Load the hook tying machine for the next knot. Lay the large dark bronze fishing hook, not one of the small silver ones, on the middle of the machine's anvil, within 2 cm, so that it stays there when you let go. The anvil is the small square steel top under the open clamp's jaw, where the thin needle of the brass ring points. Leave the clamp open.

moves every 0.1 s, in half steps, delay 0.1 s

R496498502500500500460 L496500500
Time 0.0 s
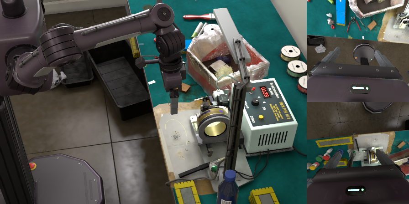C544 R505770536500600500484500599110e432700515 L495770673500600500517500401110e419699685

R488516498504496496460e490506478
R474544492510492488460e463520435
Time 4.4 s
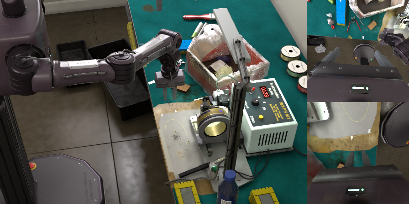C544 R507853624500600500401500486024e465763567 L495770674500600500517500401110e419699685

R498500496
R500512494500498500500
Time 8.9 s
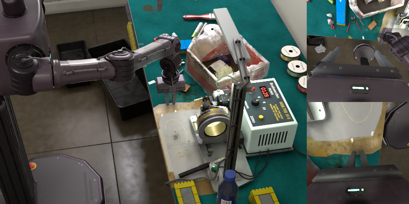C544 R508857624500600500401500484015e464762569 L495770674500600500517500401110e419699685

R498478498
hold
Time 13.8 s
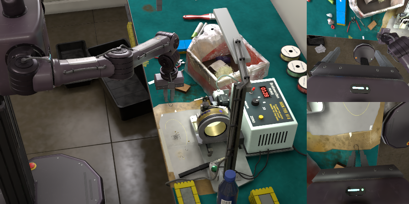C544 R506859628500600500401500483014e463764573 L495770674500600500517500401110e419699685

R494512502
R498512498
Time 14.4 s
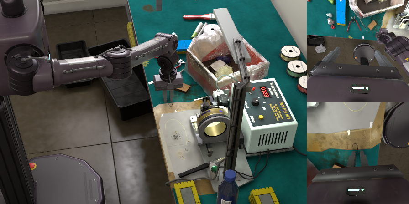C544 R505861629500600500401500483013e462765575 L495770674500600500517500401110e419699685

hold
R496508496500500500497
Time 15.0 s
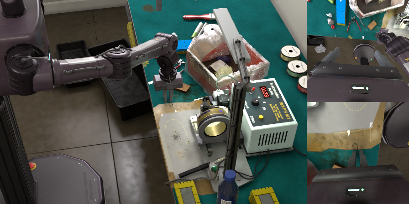C544 R505861629500600500401500483010e462765575 L495770674500600500517500401110e419699685

hold
hold
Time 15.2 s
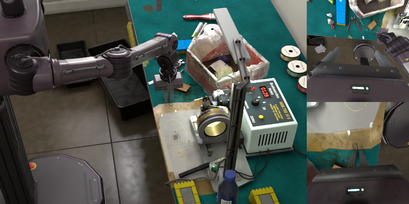C544 R505861629500600500401500483005e462765575 L495770674500600500517500401110e419699685

R498508496500500500497
hold
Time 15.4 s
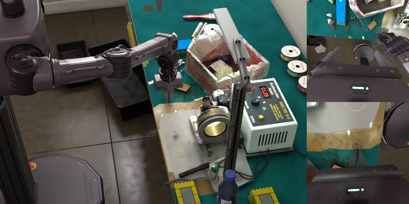C544 R506861629500600500401500483001e462765575 L495770674500600500517500401110e419699685

R496508496
R496506496
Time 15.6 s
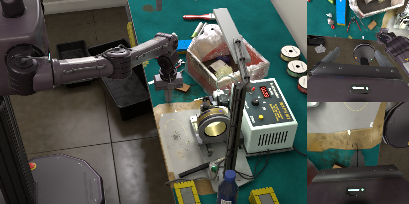C544 R506861629500600500401500483001e462765575 L495770674500600500517500401110e419699685

R496500496
R496494496
R496486496
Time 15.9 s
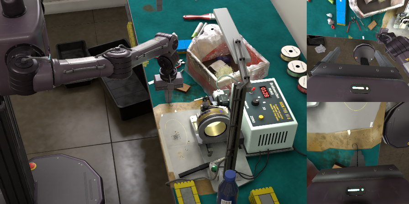C544 R506861629500600500401500483001e462765575 L495770674500600500517500401110e419699685

R496476496
R496470496
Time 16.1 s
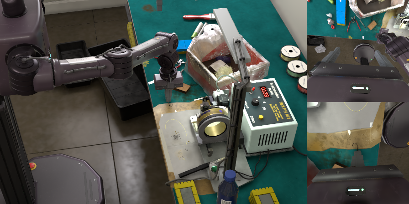C544 R506859629500600500401500483000e463764574 L495770674500600500517500401110e419699685

R498478496
hold
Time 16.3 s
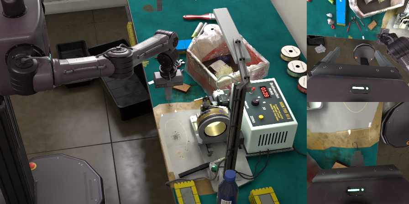C544 R506856629500600500401500483000e463762573 L495770674500600500517500401110e419699685

hold
R498498498500500500524
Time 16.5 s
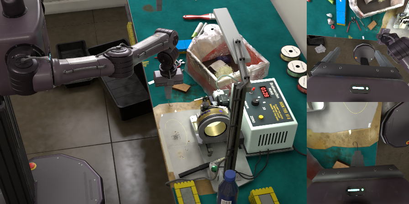C544 R506855629500600500401500483000e463762573 L495770674500600500517500401110e419699685

hold
hold
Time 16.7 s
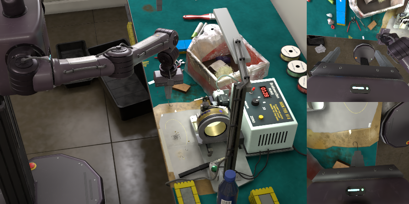C544 R506855629500600500401500483000e463762573 L495770674500600500517500401110e419699685

R496498496
hold
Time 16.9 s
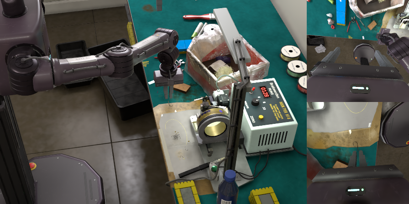C544 R506855629500600500401500483022e463762573 L495770674500600500517500401110e419699685

hold
R502500490
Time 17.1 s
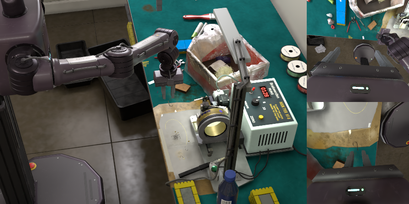C544 R506855629500600500401500483024e463762573 L495770674500600500517500401110e419699685

R510504474500498500500
R514512466
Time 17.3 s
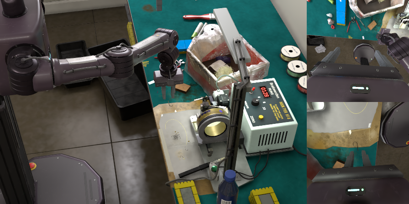C544 R506856628500600500401500483024e464762572 L495770674500600500517500401110e419699685

R510520476502498500500
R502522486
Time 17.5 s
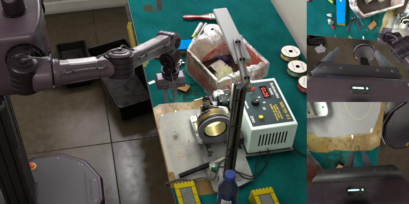C544 R508857624500600500402500482024e464763570 L495770674500600500517500401110e419699685

R498518494
R498512498500500498490
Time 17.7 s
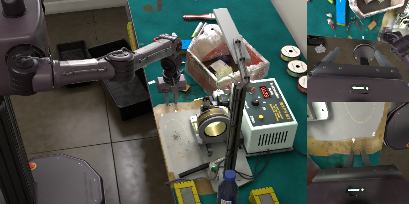C544 R509860623500600500402500482024e464765570 L495770674500600500517500401110e419699685

hold
R496504498500500500500
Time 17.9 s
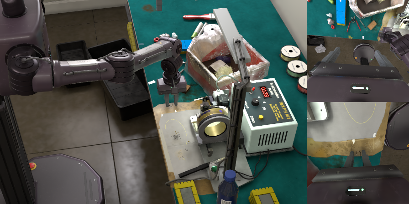C544 R509861623500600500402500482024e464765570 L495770674500600500517500401110e419699685

hold
hold
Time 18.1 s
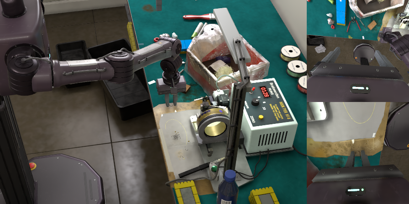C544 R509861623500600500402500482015e464765571 L495770674500600500517500401110e419699685

hold
R494504496500494500500
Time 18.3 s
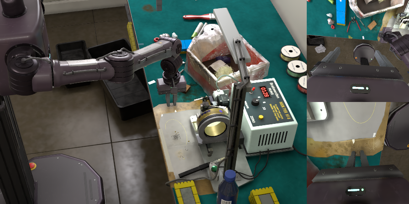C544 R509861623500600500402500482015e464765571 L495770674500600500517500401110e419699685

R490504494500482500500
R486504492500472500500
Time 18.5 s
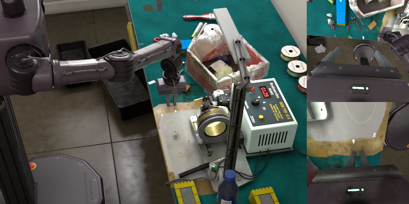C544 R508861623500600500402500478015e464764570 L495770674500600500517500401110e419699685

R484504490500464500500
R482504488500458500500
